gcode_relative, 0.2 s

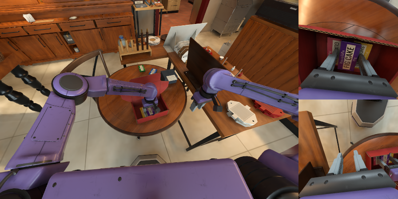R 384 -284 180, -2 1 -100, -27 96 2, 34. L 471 -35 34, 0 0 -100, -27 96 0, 66. Base. Head -4 55. Camera 120 -7 659, 57 -4 -82, -7 -100 0

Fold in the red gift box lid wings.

T1 G91 G1 X40.1 Y39.3 Z12.9 A1.4 B0.5 C11.0 S34.3
T2 G91 G1 X-1.6 Y6.3 Z46.1 A-0.1 B0.0 C-1.8 S65.6
